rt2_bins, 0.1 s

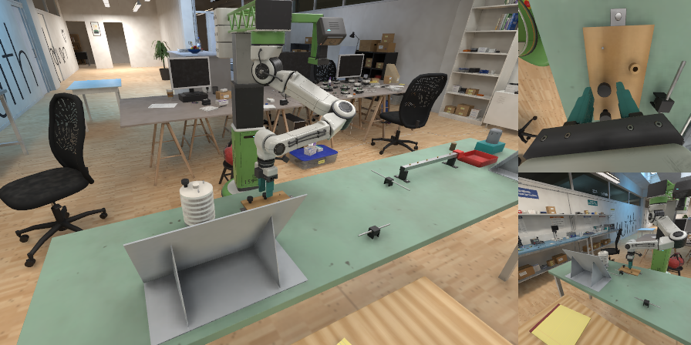R 604 -82 46, 0 0 -100, 95 33 0, 42. Base. Camera 1511 -353 616, -86 23 -45, 26 97 0

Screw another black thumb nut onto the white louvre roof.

0 128 129 127 128 128 128 140 128 128 128
